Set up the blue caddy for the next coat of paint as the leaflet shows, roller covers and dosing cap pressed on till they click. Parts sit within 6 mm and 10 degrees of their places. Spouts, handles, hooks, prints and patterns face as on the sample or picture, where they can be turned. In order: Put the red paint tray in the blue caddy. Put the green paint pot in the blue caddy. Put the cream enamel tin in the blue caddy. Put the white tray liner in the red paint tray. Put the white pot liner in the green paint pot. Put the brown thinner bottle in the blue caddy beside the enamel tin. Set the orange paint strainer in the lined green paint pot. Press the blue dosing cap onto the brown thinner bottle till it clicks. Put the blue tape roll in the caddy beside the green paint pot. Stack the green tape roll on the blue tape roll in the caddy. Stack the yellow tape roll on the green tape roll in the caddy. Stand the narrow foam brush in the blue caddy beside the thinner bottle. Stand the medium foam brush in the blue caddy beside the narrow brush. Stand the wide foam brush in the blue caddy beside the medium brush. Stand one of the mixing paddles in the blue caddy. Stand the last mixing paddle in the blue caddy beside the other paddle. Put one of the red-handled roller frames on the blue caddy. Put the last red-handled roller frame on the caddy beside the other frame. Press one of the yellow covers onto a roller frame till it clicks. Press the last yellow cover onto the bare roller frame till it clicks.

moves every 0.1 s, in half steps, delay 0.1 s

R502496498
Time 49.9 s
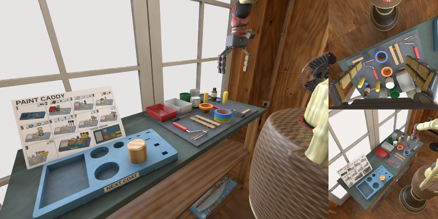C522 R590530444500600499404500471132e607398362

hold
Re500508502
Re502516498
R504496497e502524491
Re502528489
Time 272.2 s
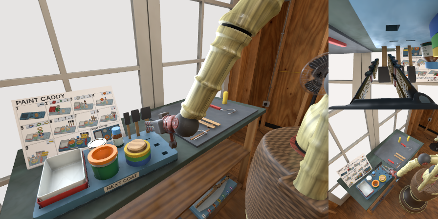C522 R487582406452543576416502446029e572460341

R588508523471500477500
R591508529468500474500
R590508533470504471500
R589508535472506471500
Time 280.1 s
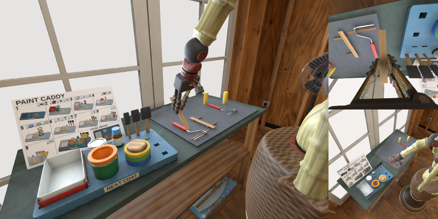C522 R514564410480588543414505449024e581417350

R408494457522500526500
R393494466520498531500
R383496477518496531500
R380500483518496529500
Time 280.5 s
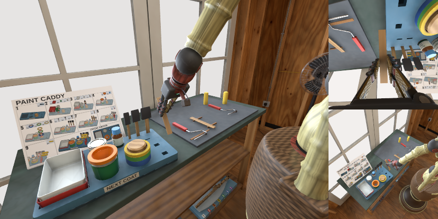C522 R494564404465576555414498448024e578427344

R386504482518496527500
R399508475519498525500e438562488
R421512471518500519500
R448512474515500513500
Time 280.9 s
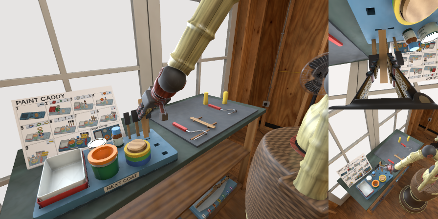C522 R475566400454564562416491447024e570437342

R470506484510500508500
R488502492505500505500
R495498497
R500498498500500502500
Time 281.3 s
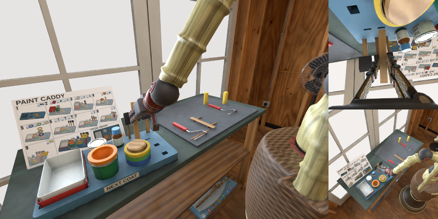C522 R468568397452558566416491447024e563443340

hold
hold
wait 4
R504500497
R505504497502500500500
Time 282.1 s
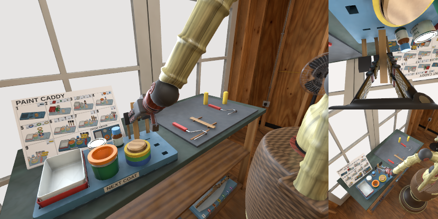C522 R468568397451557566416490446024e563443340

R507506495
R505504497502500500500
R502502500
R501502504
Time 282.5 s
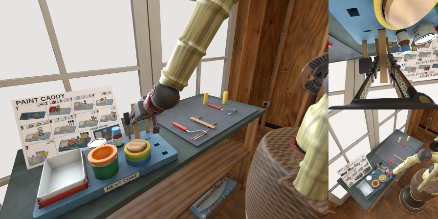C522 R469570397452557566416491446024e562444339

hold
R500500502
R502498502
R503500504
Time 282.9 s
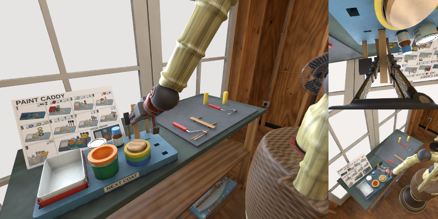C522 R468571397452557566416491446024e561445340

R503498504
R503500504
R503500504502500502500
R502500500506500501500
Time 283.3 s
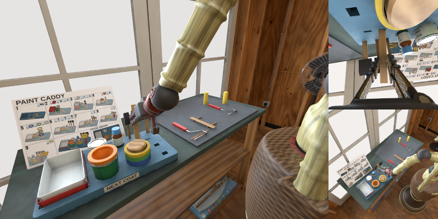C522 R468571398452557566416491446024e561445340

R505498493511500502500
R506498489513502502500
R505498487513502504500
R505496487513500502500
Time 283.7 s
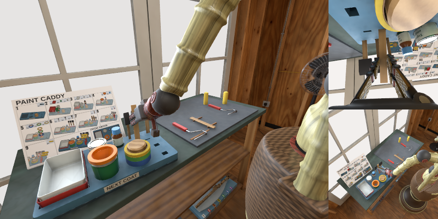C522 R468571397451552570416493447024e559448339

R505496487513500502500
R507496486511500504500
R507498486511500504500
R505498487511500502500
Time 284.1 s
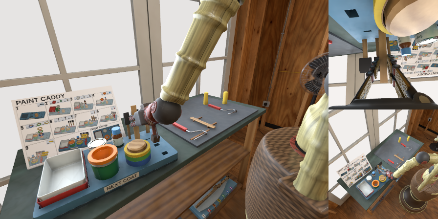C522 R469571395451546574416496446024e558450337

R504498487511502502500
R504500487511500502500
R505500487511500502500
R508500488511500502500
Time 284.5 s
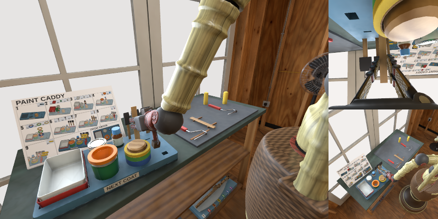C522 R469572392450540577416498446024e556453335

R506502489509500502500
R504504489506500501500
R504506491
R505508495
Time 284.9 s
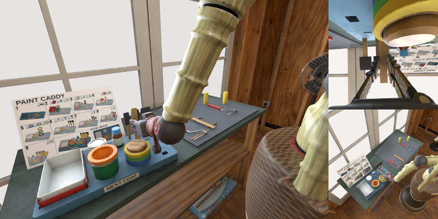C522 R470573390450534580416501446024e553457333

R504510497500500500500
R504508497
R502508498
R502508500
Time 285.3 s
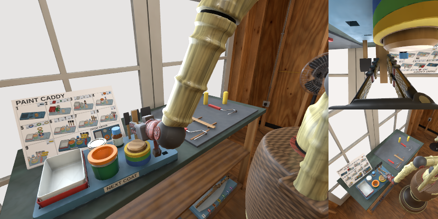C522 R470575390450533580415501447024e552459333

R504510499
R504508499
R504506499
R502502500
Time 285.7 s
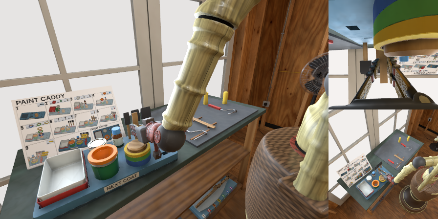C522 R470578390450534580416501446024e551460333

R502500500
hold
hold
R502496500
